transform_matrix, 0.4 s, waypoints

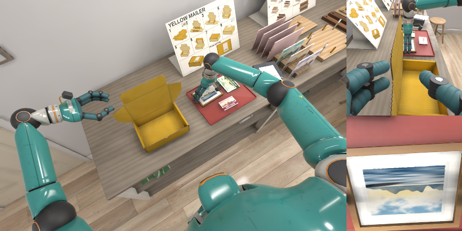R 588 -288 818, 1 1 -100, -6 100 1, 126, tips 0 -76 144, 12 78 144, -12 78 144. L 596 169 1100, 2 -91 -42, -100 -1 -2, 36, tips 0 27 146, 12 -26 147, -12 -26 147. Base. Camera 158 70 1609, 45 -15 -88, -48 -87 -11
right matrix: -0.998 -0.063 0.007 0.588 -0.063 0.998 0.013 -0.288 -0.008 0.012 -1.000 0.818; gripper: 0.126; thumb: 0.000 -0.076 0.144; index: 0.012 0.078 0.144; middle: -0.012 0.078 0.144
left matrix: -0.015 -1.000 0.020 0.596 -0.423 -0.012 -0.906 0.169 0.906 -0.021 -0.423 1.100; gripper: 0.036; thumb: 0.000 0.027 0.146; index: 0.012 -0.026 0.147; middle: -0.012 -0.026 0.147
base: 0.000 0.000 0.000

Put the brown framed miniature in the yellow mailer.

right matrix: -0.998 -0.055 0.005 0.572 -0.055 0.998 0.013 -0.275 -0.006 0.012 -1.000 0.875; gripper: 0.122; thumb: 0.000 -0.066 0.148; index: 0.012 0.070 0.147; middle: -0.012 0.070 0.147
left matrix: -0.015 -1.000 0.020 0.596 -0.421 -0.012 -0.907 0.170 0.907 -0.022 -0.421 1.100
